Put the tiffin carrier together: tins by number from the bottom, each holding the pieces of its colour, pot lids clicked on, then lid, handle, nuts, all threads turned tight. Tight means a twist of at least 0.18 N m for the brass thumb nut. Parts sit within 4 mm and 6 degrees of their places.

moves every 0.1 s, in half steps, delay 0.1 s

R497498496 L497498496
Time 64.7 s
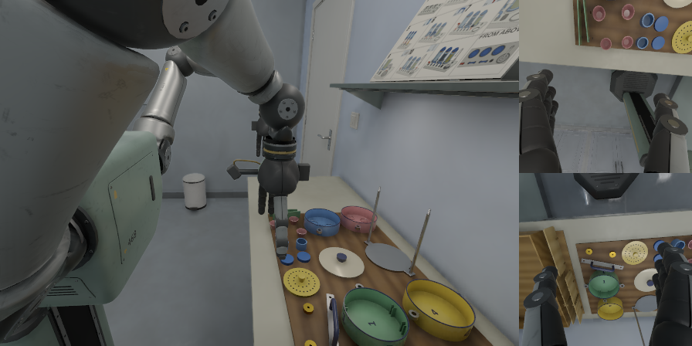C520 R507567353500600499494501600126t500425645i523574647m500574647r477574647e482483282 L506560452501600499507499400126t500576645i523426647m500426647r477426647e431482469

R497496496 L499494497
R498486499e502490501 L498486499e505488498
R498474499e504476502 L496474498e504476500
R496466498e502464501 L497464496e504464500
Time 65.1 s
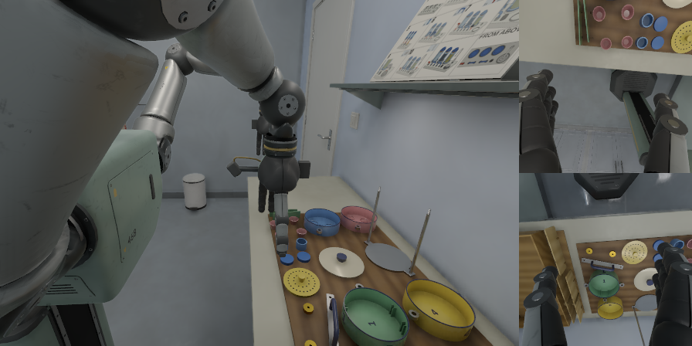C520 R508565353499600499494501600126t500425645i523574647m500574647r477574647e482482282 L506558452500600499507499400126t500576645i523426647m500426647r477426647e431481469

R497456496e499458502 L497454496e504458497
R497446496e496456503 L497444496e502452492
R497452496e499460502 L497452496e503456495
R499460497e502462501 L496460498e504460500
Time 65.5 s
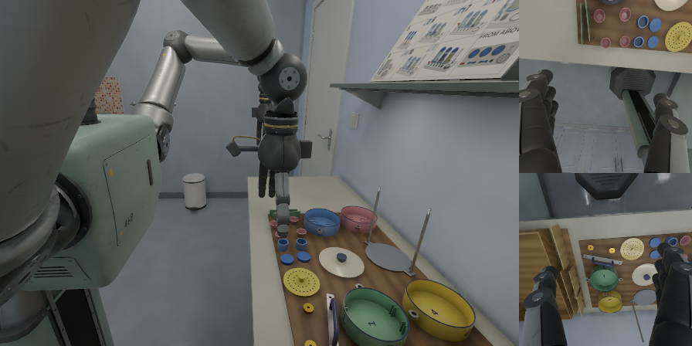C520 R507553353500600499494501600126t500425645i523574647m500574647r477574647e481471282 L506547452501600499507499400126t500576645i523426647m500426647r477426647e431469468

R498460499e504462502 L498460499e504460500
R498458499e501460503 L498458499e505458498
R497458496e499460502 L497456496e505458498
R497460496e502462501 L497458496e504462500
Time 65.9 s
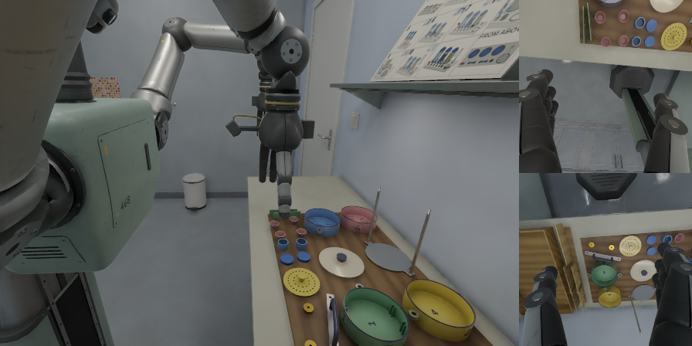C520 R508546353500600499494501600126t500425645i523574647m500574647r477574647e482464282 L506539452500600499507499400126t500576645i523426647m500426647r477426647e431463468

R497460496e502462501 L497458496e504460500
R496460498e502462501 L496460498e505460498
R498460499e502462501 L498460499e504460497
R499460497e502462501 L499460497e505462498
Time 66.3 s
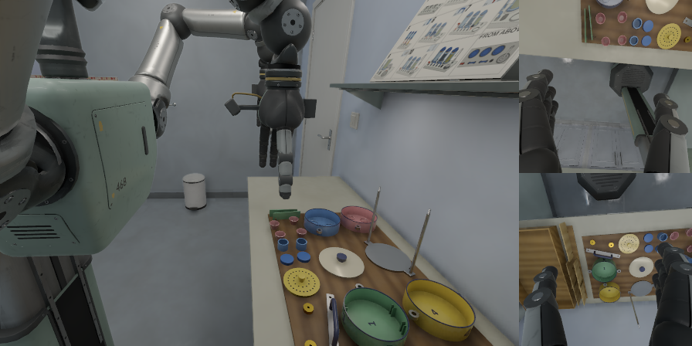C520 R507536353500600499494501600126t500425645i523574647m500574647r477574647e482453282 L506529452500600499507499400126t500576645i523426647m500426647r477426647e431452468

R497458496e502460501 L497458496e505460498
R497460496e502462501 L497460496e504460500
R496460498e502462501 L497458496e504460500
R496460498e502460501 L496458498e504460500
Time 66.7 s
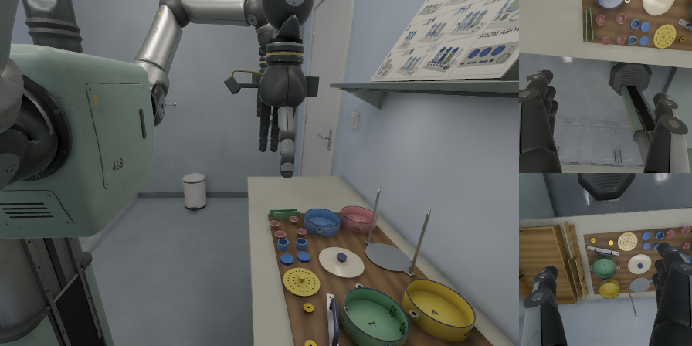C520 R508527353500600499494501600126t500425645i523574647m500574647r477574647e482445282 L506520452501600499507499400126t500576645i523426647m500426647r477426647e431443468

R497466496e504464500 L496466498e505462503
R499476497e506470501 L497476496e507470504
Re506486501 L499488497e505484503
hold
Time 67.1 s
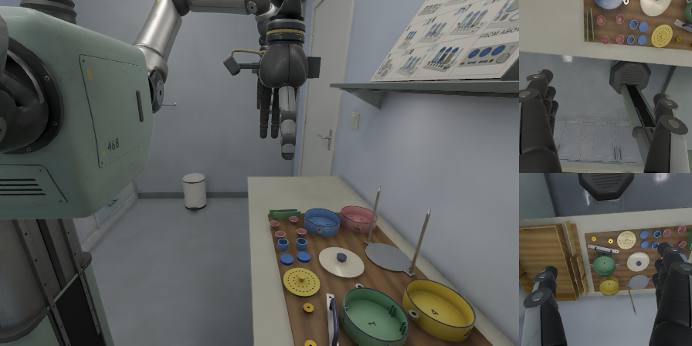C520 R508522353500600499494501600126t500425645i523574647m500574647r477574647e482439282 L506515452501600499507499400126t500576645i523426647m500426647r477426647e431437469

hold
hold
hold
hold
Ri500504499r500504499
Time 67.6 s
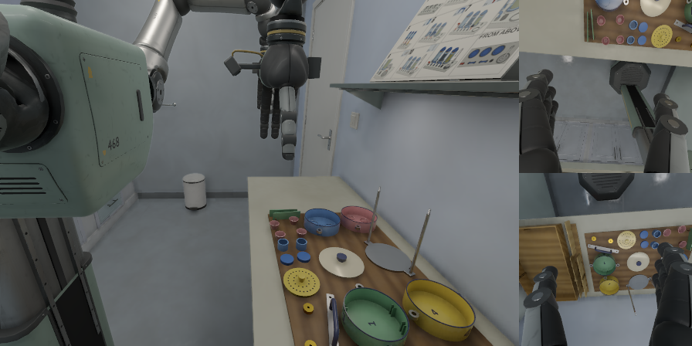C520 R508522353500600499494501600126t500425645i523574647m500574647r477574647e482439282 L506516452501600499507499400126t500576645i523426647m500426647r477426647e431437469

Ri500512494r500512494
Ri500518490r500518490
Ri500518490r500518490
Ri500514491r500514491
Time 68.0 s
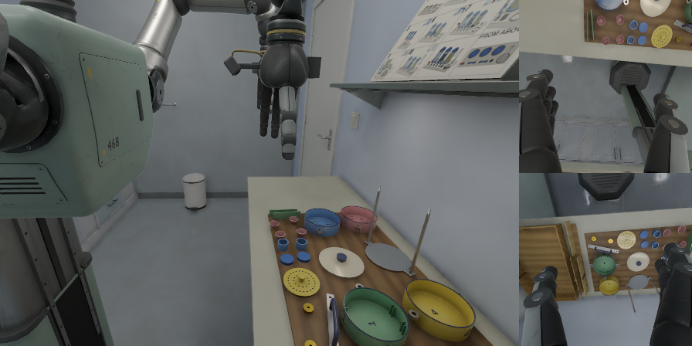C520 R508522353500600499494501600126t500425645i523583642m500574647r477583642e482439282 L506516452501600499507499400126t500576645i523426647m500426647r477426647e431437469

Ri500512491r500512491
Ri500505495r500505495
hold
Rt500501500i500505495m500499500r500505495
R497500496t500505500m500496500
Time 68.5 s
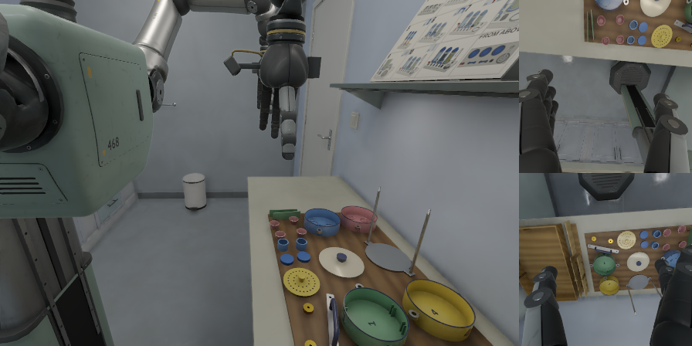C520 R508522353500600499494501600126t500425645i523597634m500573647r477597634e482438282 L506515452501600499507499400126t500576645i523426647m500426647r477426647e431437469

R497502496t500508500m500492500
R496502498t500510500m500490500
Rt500511500m500490500
Rt500509500m500490500
